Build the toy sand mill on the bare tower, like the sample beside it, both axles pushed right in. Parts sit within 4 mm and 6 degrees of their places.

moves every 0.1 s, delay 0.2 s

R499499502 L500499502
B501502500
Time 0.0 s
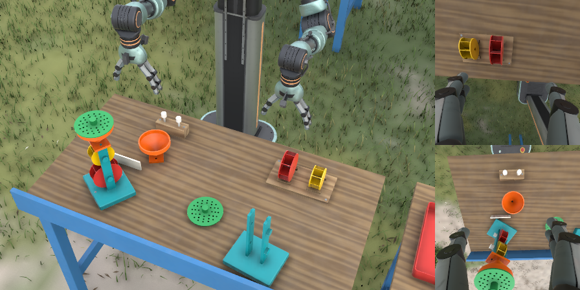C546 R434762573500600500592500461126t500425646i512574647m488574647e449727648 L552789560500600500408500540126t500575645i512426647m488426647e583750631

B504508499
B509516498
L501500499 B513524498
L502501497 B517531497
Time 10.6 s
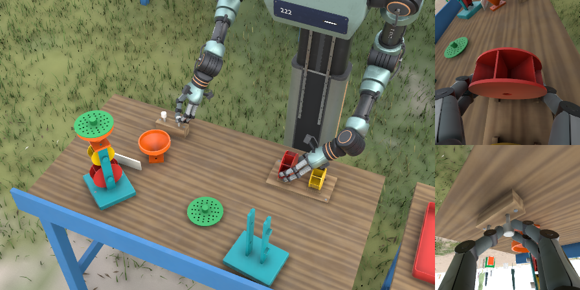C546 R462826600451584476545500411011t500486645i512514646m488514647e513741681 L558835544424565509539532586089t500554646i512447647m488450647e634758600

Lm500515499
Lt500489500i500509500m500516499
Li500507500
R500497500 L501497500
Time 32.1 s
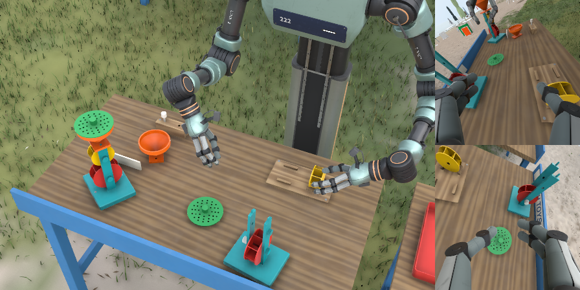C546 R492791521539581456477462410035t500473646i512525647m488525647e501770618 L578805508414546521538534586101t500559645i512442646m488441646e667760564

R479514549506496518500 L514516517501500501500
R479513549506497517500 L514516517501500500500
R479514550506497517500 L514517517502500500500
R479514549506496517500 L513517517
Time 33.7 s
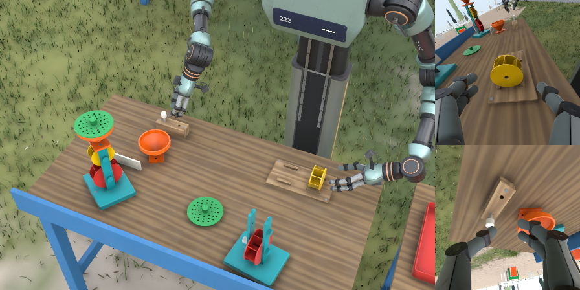C546 R456816602453587486520495402035t500473646i512525647m488525647e487733685 L596828530412541525539529587101t500559645i512442646m488441646e671757575

R498502506501500503500
hold
hold
R500499500
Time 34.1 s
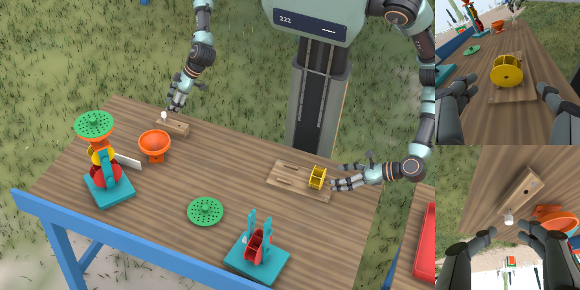C546 R454817608447584487522499402035t500473646i512525647m488525647e489732686 L596828530412542525539529587101t500559645i512442646m488441646e671757575

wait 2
L500500499
hold
L500499499
hold
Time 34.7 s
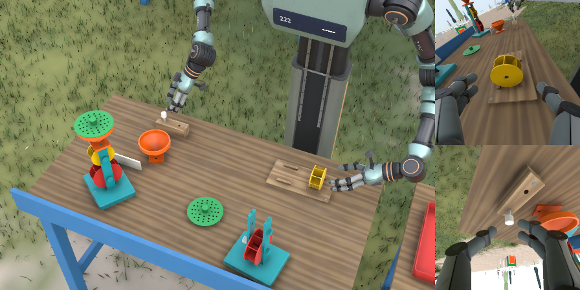C546 R454817608447584487522499402035t500473646i512525647m488525647e489732686 L596829530413542525539529587101t500559645i512442646m488441646e671757575

hold
R499501500t500503500i500498500m500497500 L498501501t500495500i500505500m500505500
R497503499t500504499i500497499m500497499 L494503502t500494500
R496507499t500503500i500498500m500498500 L489506503t500495500i500505500m500505500
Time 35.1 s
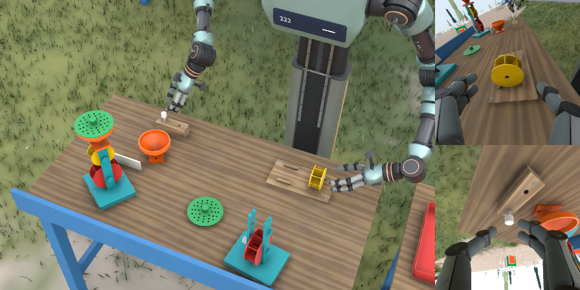C546 R454817608447584487522499402035t500473646i512525647m488525647e489732686 L596828530413542525539529587101t500559645i512442646m488441646e670758575

R494510498t500504499i500497499m500497499 L484508504i500504500m500505500
R493512498t500499500i500501500m500501500 L482509505499500500500
R493511497t500499500i500500501m500500501 L481509505t500499500m500502500
R494511498i500501501m500501501 L482509504t500500501i500503500m500502500
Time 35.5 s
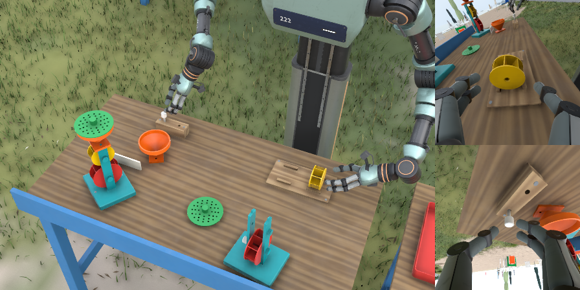C546 R451821608447584487522499402028t500478645i512522646m488522646e491736685 L591831531412541525539529587089t500554645i512447646m488448646e665761577

R494511498 L483509504t500495501i500506501m500506501
R495508498 L487506504499501500500t500499500i500502500m500502500
R496505499 L492504502i500499500m500499500
R498502499499500500500 L497502501
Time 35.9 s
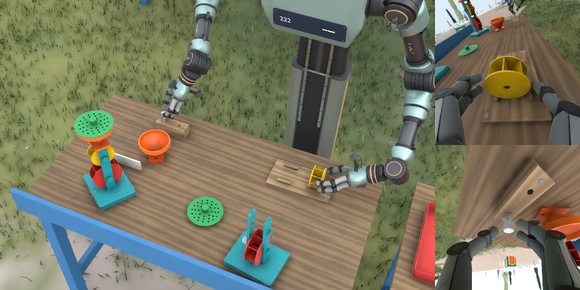C546 R449825607447584488522499402030t500476645i512523647m488523647e494740683 L583835533412542524539530587083t500552646i512451647m488451647e658764578

hold
hold
R501499501 Li500499500
Rt500503501i500495500m500495500 L500499500t500495500i500504500m500504500
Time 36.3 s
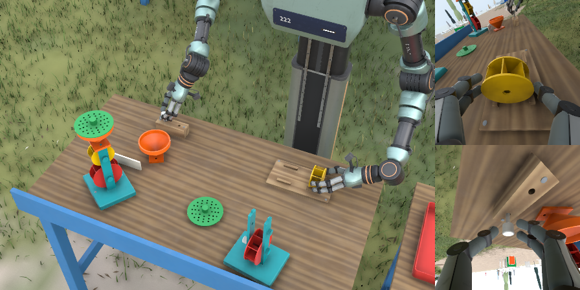C546 R448826606447584487522498402030t500476645i512523647m488523647e493740683 L582836534413542525539531587086t500552646i512450647m488450647e657765579

Rt500504501i500494500m500494500 Li500505500m500505500
Rm500494500 Lt500495500i500505500m500505500
Rt500506500i500494500m500494500 Li500505500m500505500
Rt500506500i500494500m500494500 Lt500498500i500505500m500505500
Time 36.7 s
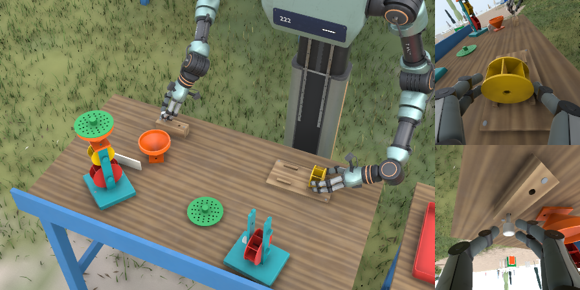C546 R448826607447584487522498402023t500479646i512519647m488519647e493740683 L582836534413542525539531587079t500549646i512453647m488453647e657765579

Rt500506500i500494500m500494500 Lt500498500i500505500m500505500
Rt500501499i500499499m500494499 Lt500497500i500505500m500505500
Rt500505498i500496498m500497498 Lt500497500i500505500m500505500
Rt500510496i500493497m500494497 Lt500497500i500505500m500505500
